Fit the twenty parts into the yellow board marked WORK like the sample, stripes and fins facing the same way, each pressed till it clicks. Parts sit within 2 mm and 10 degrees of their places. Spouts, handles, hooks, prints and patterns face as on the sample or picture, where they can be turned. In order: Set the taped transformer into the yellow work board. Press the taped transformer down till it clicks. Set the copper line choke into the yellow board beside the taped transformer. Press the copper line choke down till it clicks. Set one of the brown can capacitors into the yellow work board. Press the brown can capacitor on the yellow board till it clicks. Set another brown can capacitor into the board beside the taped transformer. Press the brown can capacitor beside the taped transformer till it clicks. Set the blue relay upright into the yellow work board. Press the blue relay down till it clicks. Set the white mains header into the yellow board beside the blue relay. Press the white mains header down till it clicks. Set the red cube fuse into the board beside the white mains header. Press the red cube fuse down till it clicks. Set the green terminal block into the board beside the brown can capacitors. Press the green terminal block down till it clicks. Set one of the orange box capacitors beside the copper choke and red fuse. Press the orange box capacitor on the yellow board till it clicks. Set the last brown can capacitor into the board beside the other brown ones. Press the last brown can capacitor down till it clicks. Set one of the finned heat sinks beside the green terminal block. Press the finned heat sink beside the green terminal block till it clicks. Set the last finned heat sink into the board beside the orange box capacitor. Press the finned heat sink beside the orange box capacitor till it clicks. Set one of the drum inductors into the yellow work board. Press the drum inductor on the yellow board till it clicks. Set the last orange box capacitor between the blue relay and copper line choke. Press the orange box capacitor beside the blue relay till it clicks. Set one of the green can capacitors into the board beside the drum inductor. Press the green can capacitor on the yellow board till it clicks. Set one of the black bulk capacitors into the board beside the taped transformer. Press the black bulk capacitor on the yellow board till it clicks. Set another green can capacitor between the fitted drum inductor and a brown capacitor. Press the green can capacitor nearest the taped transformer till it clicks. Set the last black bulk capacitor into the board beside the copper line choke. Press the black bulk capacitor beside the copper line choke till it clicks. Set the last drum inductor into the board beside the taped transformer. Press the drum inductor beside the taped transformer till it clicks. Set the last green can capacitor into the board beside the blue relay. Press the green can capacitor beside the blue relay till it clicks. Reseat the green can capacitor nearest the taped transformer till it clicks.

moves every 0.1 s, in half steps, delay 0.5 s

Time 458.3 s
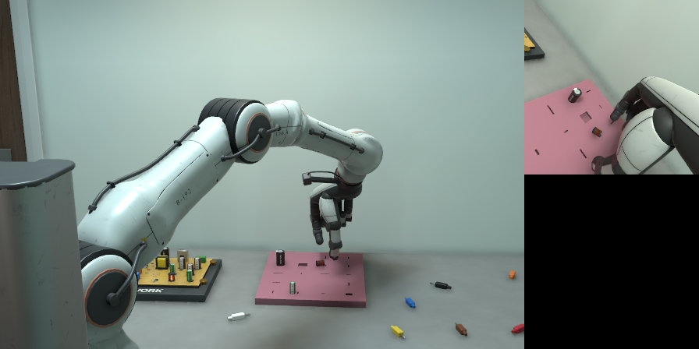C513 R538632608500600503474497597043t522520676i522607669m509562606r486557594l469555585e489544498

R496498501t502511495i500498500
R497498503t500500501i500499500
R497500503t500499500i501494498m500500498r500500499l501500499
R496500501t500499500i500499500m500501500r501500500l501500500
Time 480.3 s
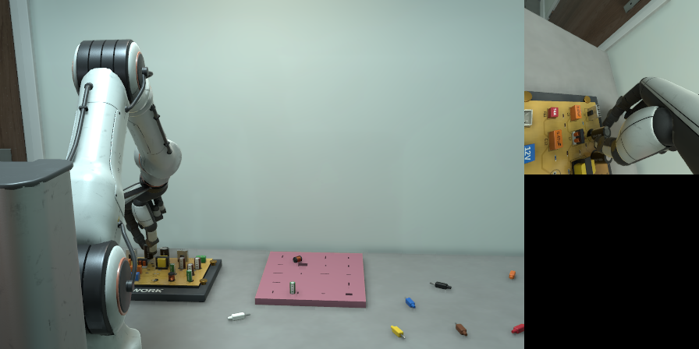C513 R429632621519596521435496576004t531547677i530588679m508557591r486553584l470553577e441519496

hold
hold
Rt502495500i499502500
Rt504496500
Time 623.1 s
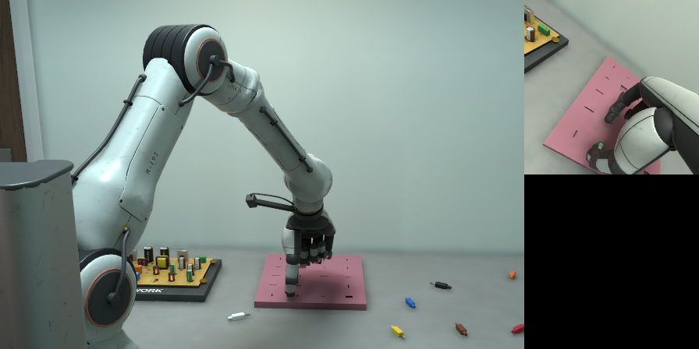C513 R519641575496600492512509599034t535523676i531601678m508557591r486553583l470554577e473514480

Rt500501500i499509501
Ri502506502
Ri504504502
Ri504502502
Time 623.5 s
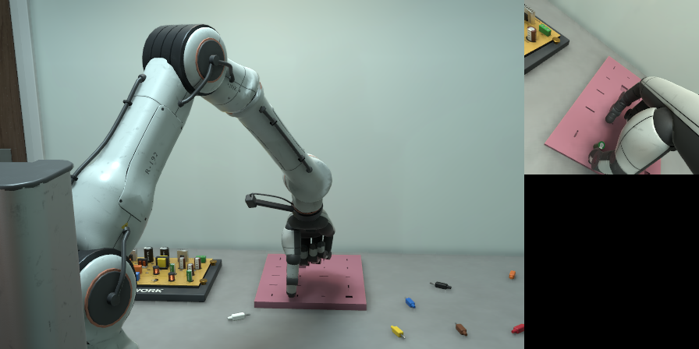C513 R518642575496600492512509599035t530523677i529602677m508557591r486553583l470554577e473514480

Ri504503501
Ri503504501
Rt501502500i501505501
R493514495496498501500t503502500i498506501
Rt503503500i496506501
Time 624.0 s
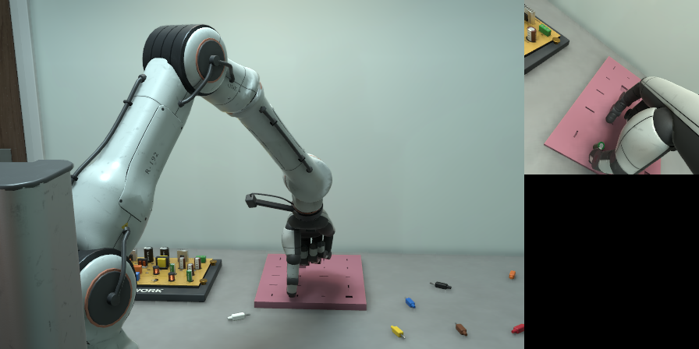C513 R519641575496600492512509599034t530524677i530602678m508557591r486553583l470554577e473514480

Ri496506501
Rt504504500i496507501
hold
Ri499507501
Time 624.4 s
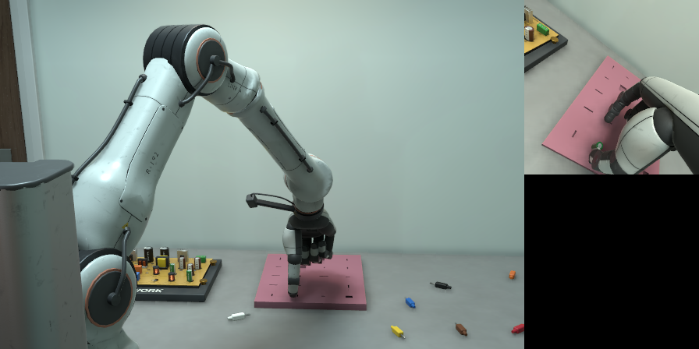C513 R519641575497600492512508599034t530523677i532601678m508557591r486553583l470554577e473514480

Ri502507501
Rt500502500i505506502
Rt499502500i505505502
R496516495492500499500t497501500i505504502
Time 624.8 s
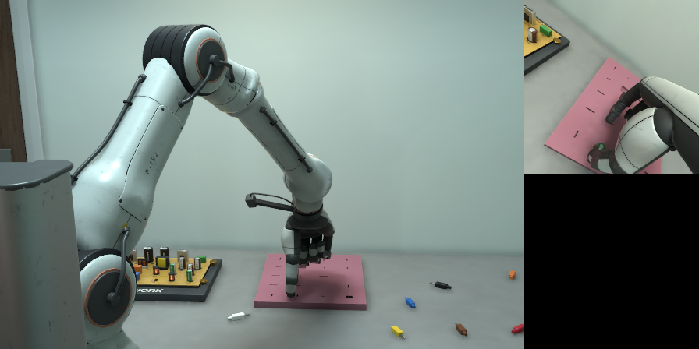C513 R518641575496600492511508599034t533524677i528602678m508557591r486553583l470554577e473514480

R493518495490500501500t495500500
R492520496t495500500i501503501
Rt495501499i498503500
Rt497502499i496503499
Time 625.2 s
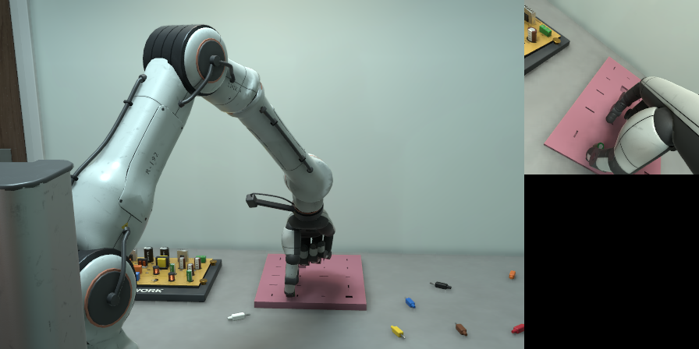C513 R519641575496600492511508599035t536524677i530603678m508557591r486553583l470554577e473514480

Rt500504499i496504499
Rt503510500i496504500
Rt505518499
Ri500500501
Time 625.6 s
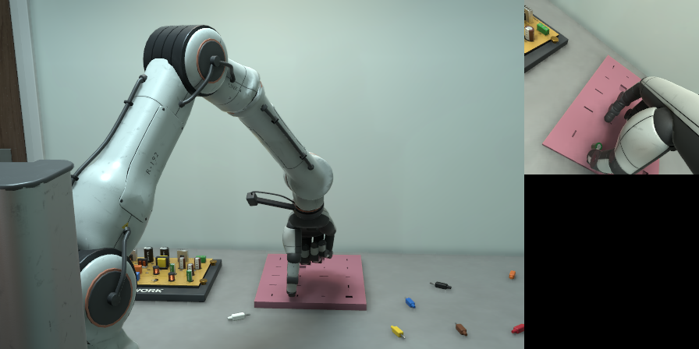C513 R519641575496599490512510599036t531522677i532602679m508557591r486553583l470554577e473514481

Rt504516499i502496501
Ri504494501
hold
Ri503494501
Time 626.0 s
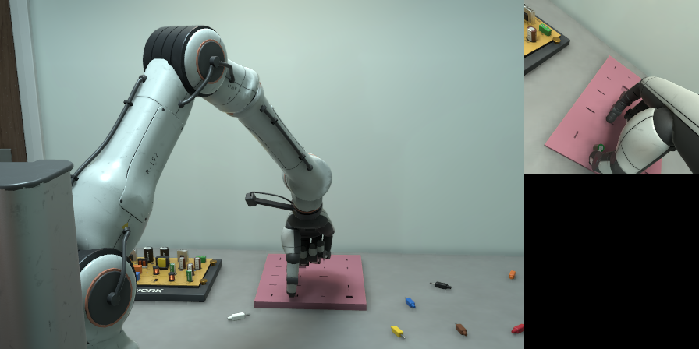C513 R518642575496599490511510599036t530523677i528603677m508557591r486553583l470554577e473515481

hold
Ri499498501
Rt499515498i497502501
Ri496507501
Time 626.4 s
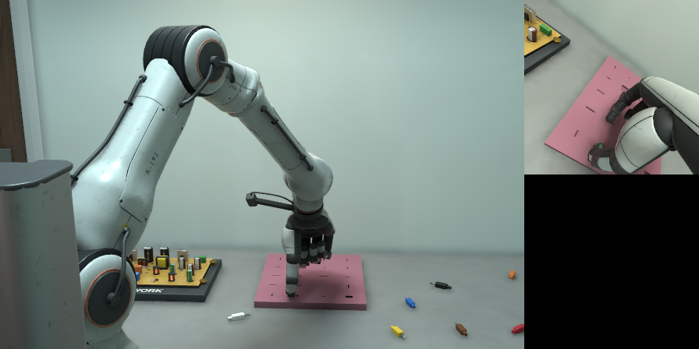C513 R519641575496599490511510599033t533525678i530601678m508557591r486553583l470554577e473514481

Rt499515498i496511500
Ri496511500
Ri498512501
Rt502513498i500512501
